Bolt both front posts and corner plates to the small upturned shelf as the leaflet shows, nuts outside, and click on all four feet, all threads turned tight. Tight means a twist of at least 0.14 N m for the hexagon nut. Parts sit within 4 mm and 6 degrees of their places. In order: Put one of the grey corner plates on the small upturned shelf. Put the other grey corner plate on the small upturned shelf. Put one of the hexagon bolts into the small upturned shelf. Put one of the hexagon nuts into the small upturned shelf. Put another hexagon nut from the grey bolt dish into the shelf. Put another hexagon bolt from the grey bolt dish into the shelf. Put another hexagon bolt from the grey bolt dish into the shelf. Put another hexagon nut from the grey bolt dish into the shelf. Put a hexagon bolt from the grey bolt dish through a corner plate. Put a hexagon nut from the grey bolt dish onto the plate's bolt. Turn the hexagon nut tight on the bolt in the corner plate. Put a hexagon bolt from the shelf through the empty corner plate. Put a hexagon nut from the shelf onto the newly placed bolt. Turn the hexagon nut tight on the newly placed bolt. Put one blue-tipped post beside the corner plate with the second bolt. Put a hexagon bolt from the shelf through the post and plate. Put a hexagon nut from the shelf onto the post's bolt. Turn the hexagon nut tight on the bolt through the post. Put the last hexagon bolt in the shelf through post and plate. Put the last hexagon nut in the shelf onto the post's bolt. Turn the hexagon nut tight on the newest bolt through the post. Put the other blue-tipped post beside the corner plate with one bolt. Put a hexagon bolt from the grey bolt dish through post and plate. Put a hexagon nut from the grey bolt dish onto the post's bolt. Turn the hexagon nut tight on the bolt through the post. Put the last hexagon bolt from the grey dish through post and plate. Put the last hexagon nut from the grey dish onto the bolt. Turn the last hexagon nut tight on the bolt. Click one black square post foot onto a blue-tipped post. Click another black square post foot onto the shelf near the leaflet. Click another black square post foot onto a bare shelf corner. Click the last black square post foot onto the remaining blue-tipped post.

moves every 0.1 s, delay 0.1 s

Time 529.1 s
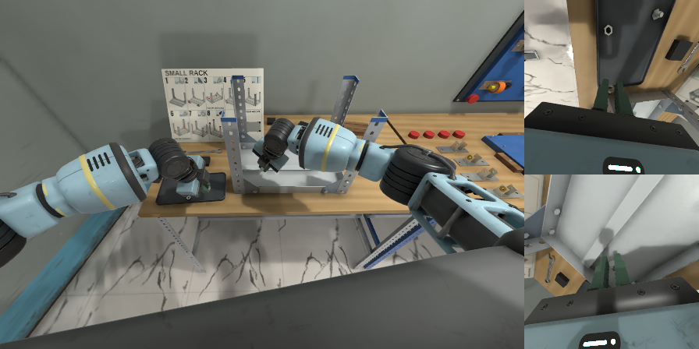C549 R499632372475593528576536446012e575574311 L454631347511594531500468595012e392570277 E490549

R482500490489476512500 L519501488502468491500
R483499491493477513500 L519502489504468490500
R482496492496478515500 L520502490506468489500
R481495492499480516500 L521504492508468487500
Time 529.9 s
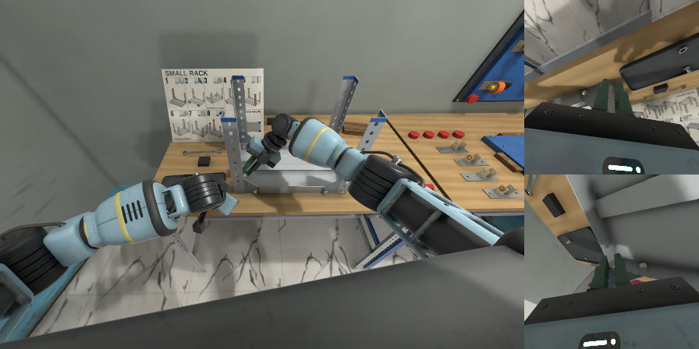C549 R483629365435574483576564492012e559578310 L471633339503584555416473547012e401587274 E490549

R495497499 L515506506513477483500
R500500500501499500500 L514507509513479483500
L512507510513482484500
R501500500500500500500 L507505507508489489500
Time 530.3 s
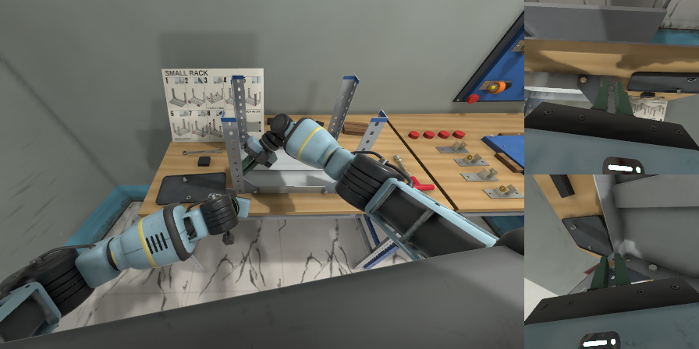C549 R480628364431569476571571499012e553577310 L478636341501571570401491511012e408599269 E490549

hold
hold
hold
hold
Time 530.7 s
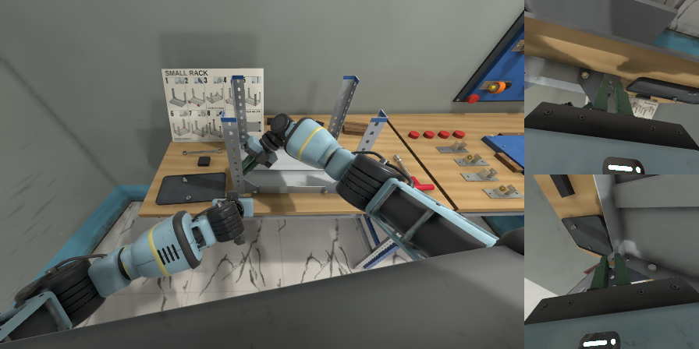C549 R480628364431569476571571499012e554577310 L480638343501566575400500501012e411603266 E490549

hold
R499509499 L502501503501500496500e499498501
R498518498 L504502506501500493500
R497522498 L503501505500500495500
R497521498501500500500
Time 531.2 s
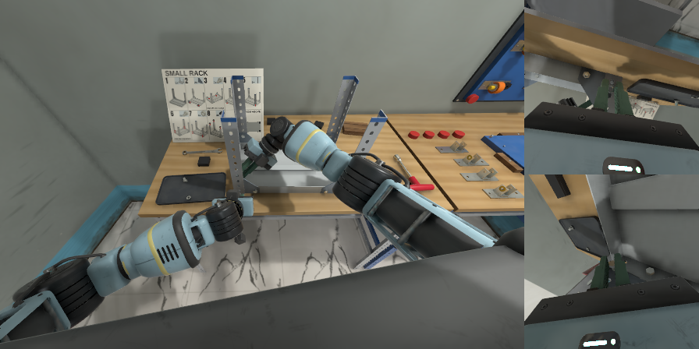C549 R479632364431568476571571499012e551578309 L481638344504565576400505501012e411603266 E490549

R498518497
R500514496
R499508495
R499503494
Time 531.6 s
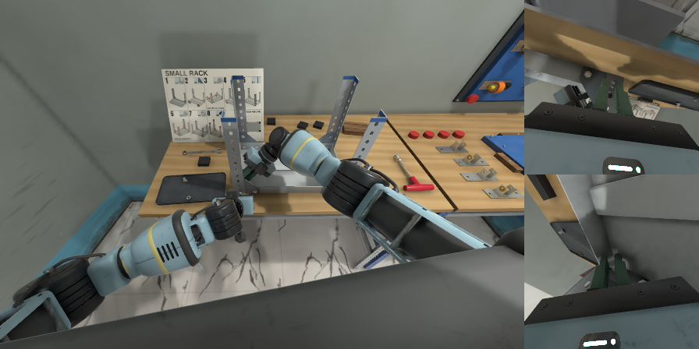C549 R479640362431569477571571500012e547580307 L481638344505565575400507501012e411603266 E490549

hold
hold
hold
R499500498
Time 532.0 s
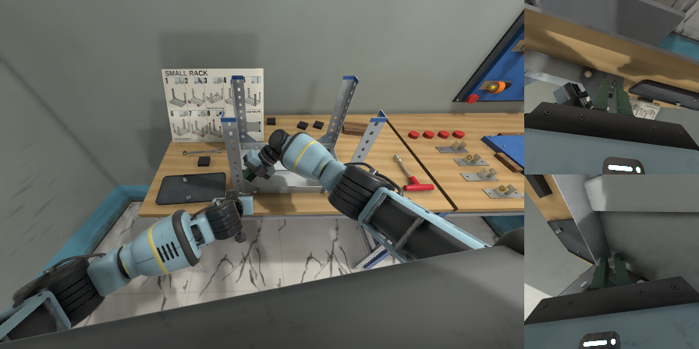C549 R479640361431569477571571500012e550582307 L481638345505565576400507501012e411603266 E490549

R499500496
R499500495 L500500500
R499500495
R499500495
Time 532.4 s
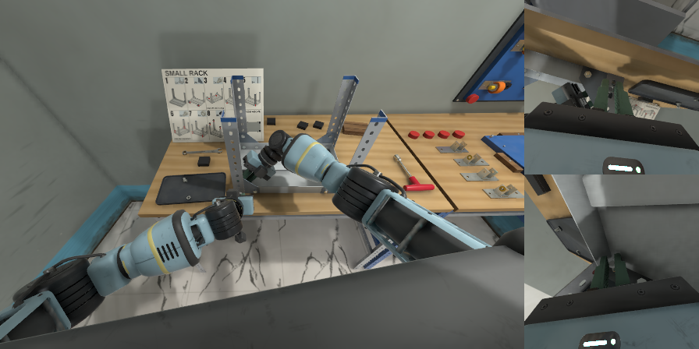C549 R479640360431569477571571500012e553583307 L481638344505565575400507501012e411603266 E490549

R499500494
R499500493
R499500493
hold
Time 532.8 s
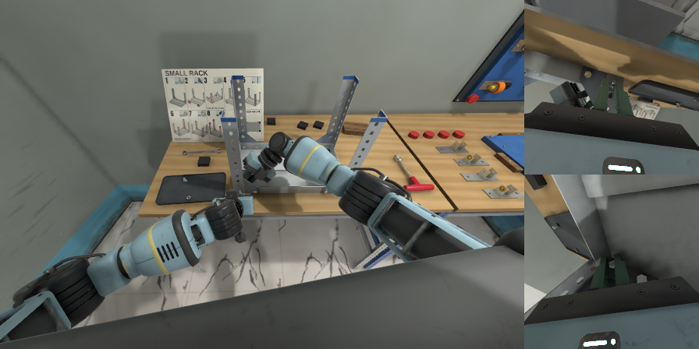C549 R479640357431569477571571500012e557586306 L481638344505565575400507501012e411603266 E490549

hold
R499500499 L498507502500500496500
L497513504500500492500
L497512505500500493500
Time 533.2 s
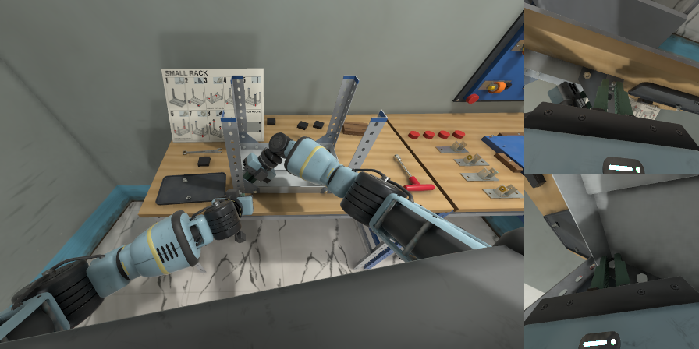C549 R479640357431569477571571500012e558586306 L481640345507565575401510501012e410603266 E490549

L498506506500500496500
L499503506
L499502505
L500501504
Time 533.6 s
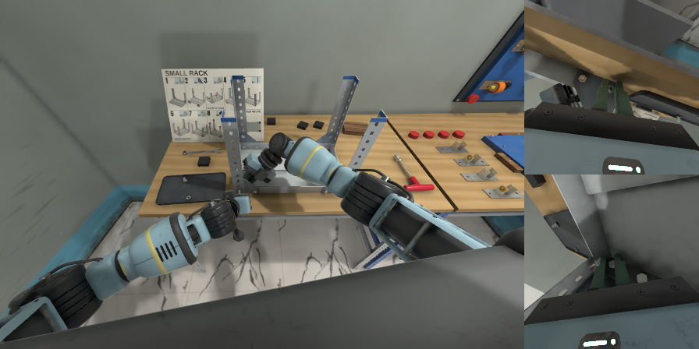C549 R479640357431569477571571500012e558586306 L480643347511565575401516501012e410604264 E490549

L500500504
L500500504
L500500504500500501500
L500500502500500506500
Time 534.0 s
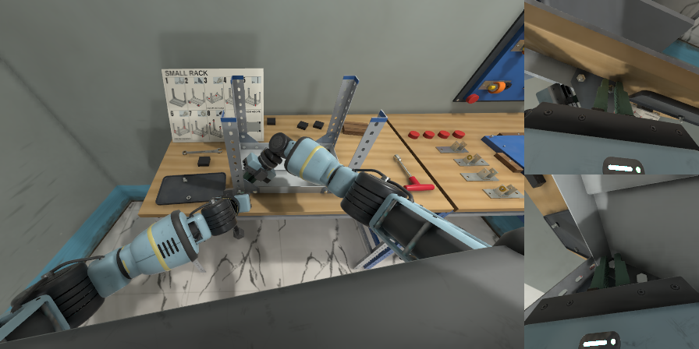C549 R479640357431569477571571500012e558586306 L480643349511565575401516501012e410604265 E490549

L499500502500500511500
L499500502500500514500
L499500502500500514500
L499500502500500514500e511494511
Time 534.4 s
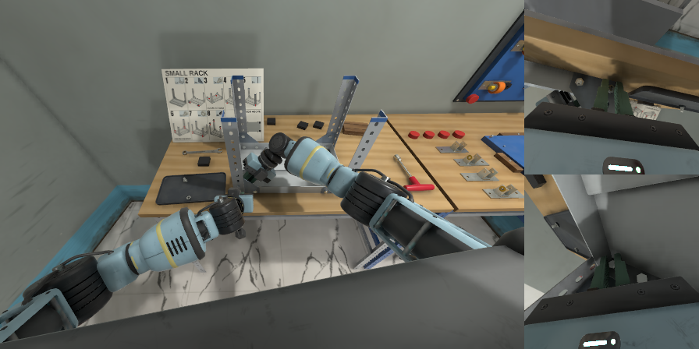C549 R479640357431569477571571500012e558586306 L480643349500566575400499501012e414603267 E490549

L499500501500500513500
L500500501501500509500
hold
hold
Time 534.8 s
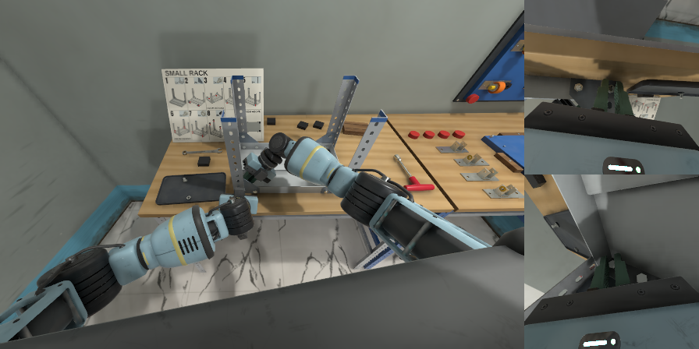C549 R479640357431569477571571500012e558586306 L480643349490565576401484500012e418601271 E490549

L500500500
L500500499
L500500497
L500500496
hold
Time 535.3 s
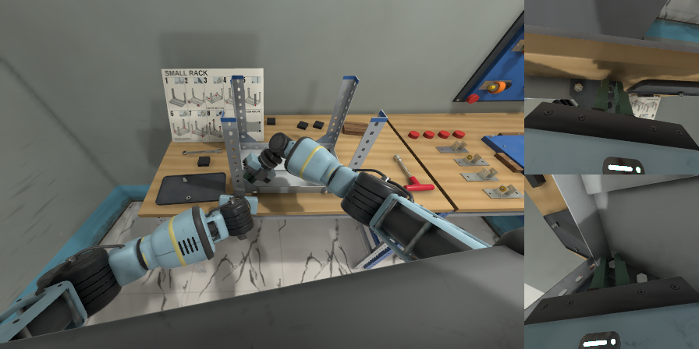C549 R478640356431569477571571500012e558586305 L479643349490564576401484500012e418602270 E490549

hold
L500500498499500500500
L500500500499500500510
L500500500500500500506
L500500500500500500500
hold
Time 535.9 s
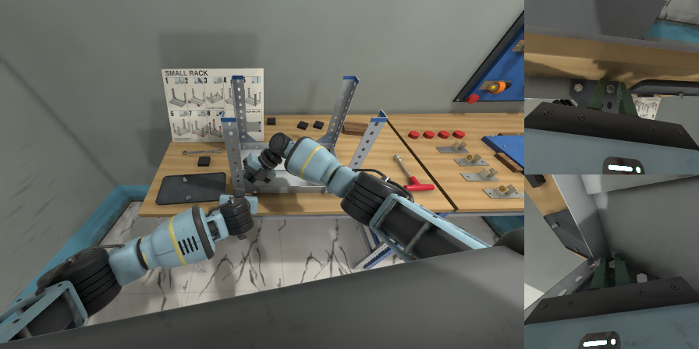C549 R479640357431569477571571500012e558586306 L480643349490565576401484501022e418602271 E490549

L500500500499500500500
L500500500493499500500
L500500499486498500500
L501499499483497500500
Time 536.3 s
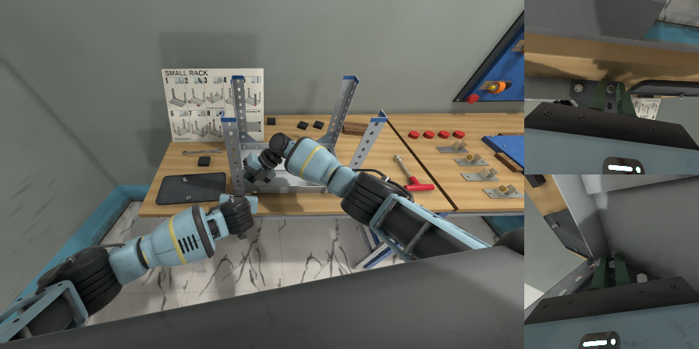C549 R479640357431569477571571500012e558586306 L479643349490568573401484501018e418601271 E490549

L500499499482497500500e511487514
L500499498482498500500
L500499498483498500500
L501500498489498500500
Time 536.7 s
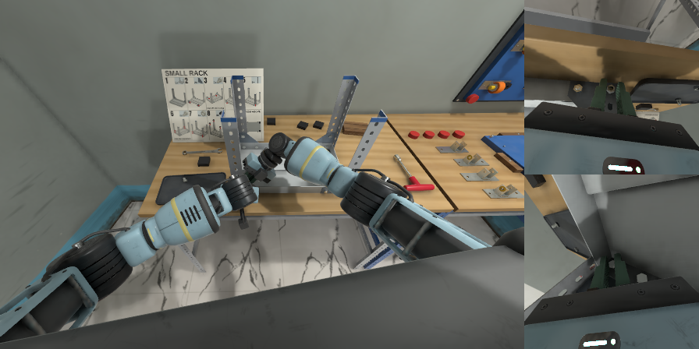C549 R479640357431569477571571500012e558586306 L479643349487584552401484501018e423596277 E490549

hold
hold
hold
hold
hold
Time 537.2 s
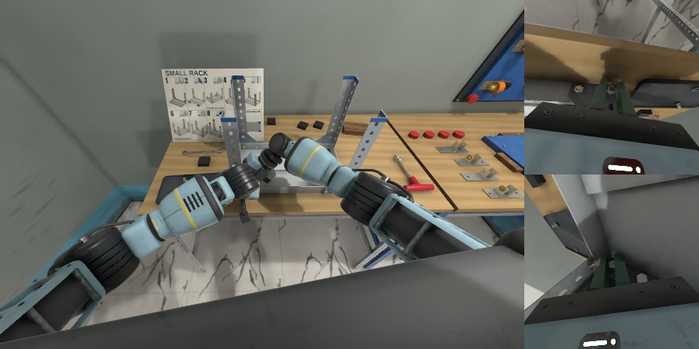C549 R479640357431569477571571500012e558586306 L480643348486589544401484500018e426595278 E490549

L499500499
hold
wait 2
L499499502
L499499503500501501482
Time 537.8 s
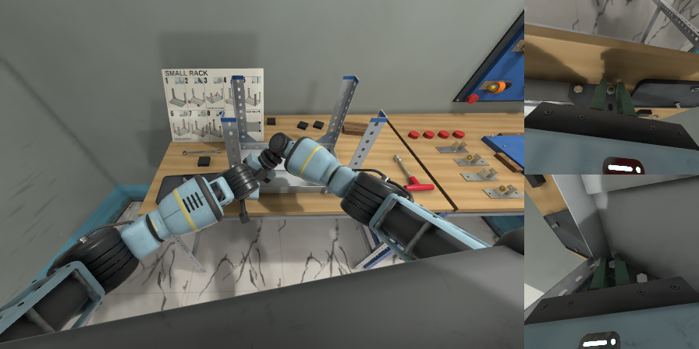C549 R479640357431569477571571500012e558586306 L479643348486589544401484500018e425595278 E490549

L499499502500501508500
L500500500500500517500
L499501500500500523500
L499501500500500524500
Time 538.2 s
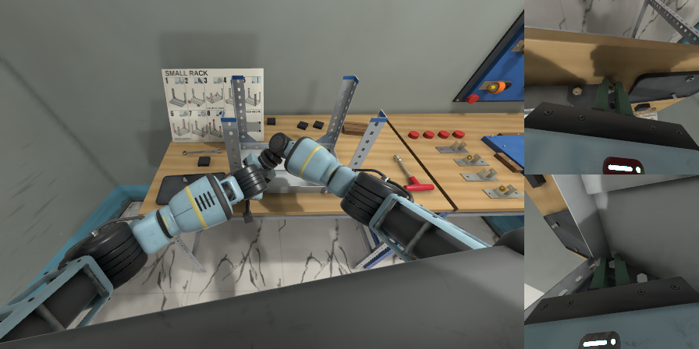C549 R479640357431569477571571500012e558586306 L479642349471585544405468501012e430593280 E490549

L499501500499500516500
L500501500499501503510
L500502500499501484506
L501502500500500466500e454512488
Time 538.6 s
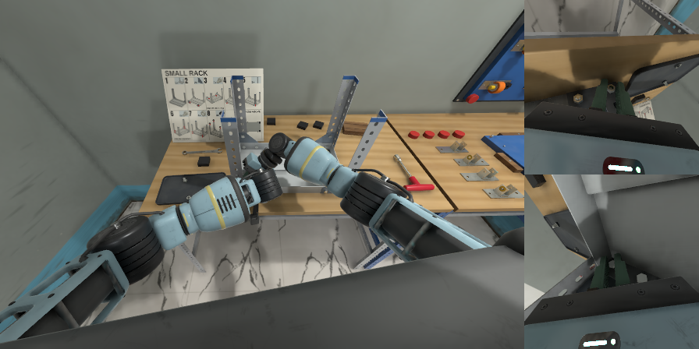C549 R478640357431569477571571500012e557586306 L479642349459580544411454501021e439591282 E490549

L501501500500500453500
L501498500500500446500
L501497501500500448500
L501496501501499456500
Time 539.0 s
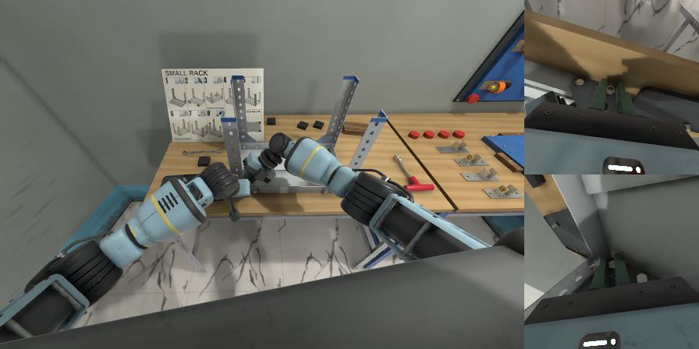C549 R479640357431569477571571500012e558586306 L480643349519588543402520501018e417599273 E490549

L500496501501499474500e482510480
hold
hold
L500501500500500500500
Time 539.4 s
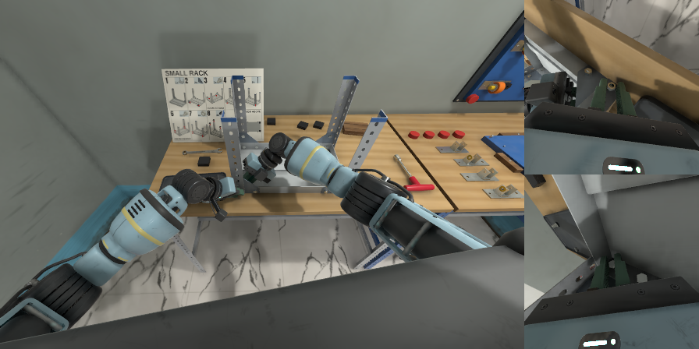C549 R479640357431569477571571500012e558586306 L480642349545578543413550501018e408604264 E490549

hold
hold
L500502499500501517482
L501504498500501534500
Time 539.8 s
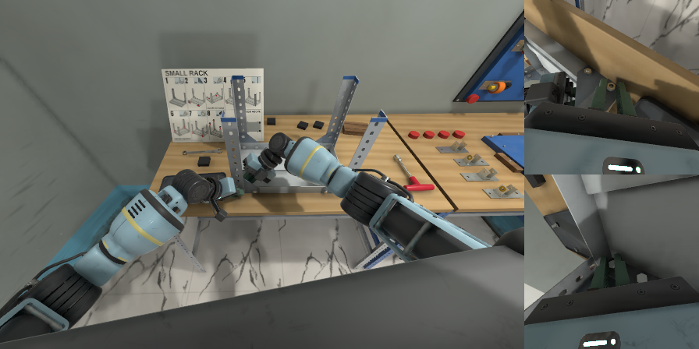C549 R479640357431569477571571500012e558586306 L480643349543579543412548501018e409604264 E490549

L500503499500500547500
L499503499500500553500
L498503500499500551500e559475532
L498502499499500543500
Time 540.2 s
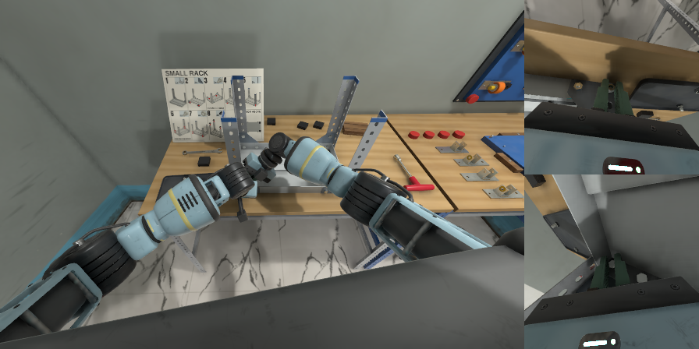C549 R479640357431569477571571500012e558586306 L479642349482588544402480501012e424596277 E490549

L499501500500501526500
L499502499500501506510
L500502499499501484506
L501503499499500466500
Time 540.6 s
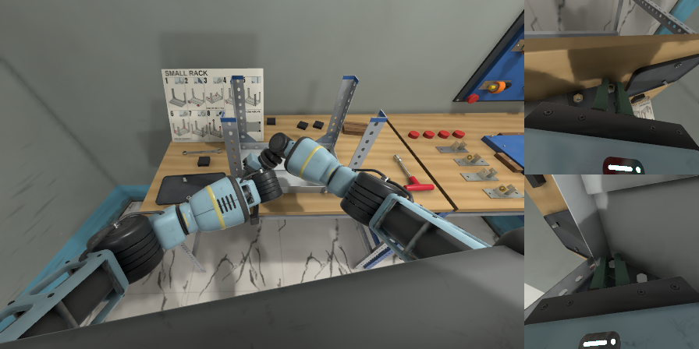C549 R478640357431569477570571500012e558586306 L479642349459579545411454501020e439591283 E490549

L502502500499500453500e442520476
L502500500500500446500
L502498500500500448500
L500497500501500456500
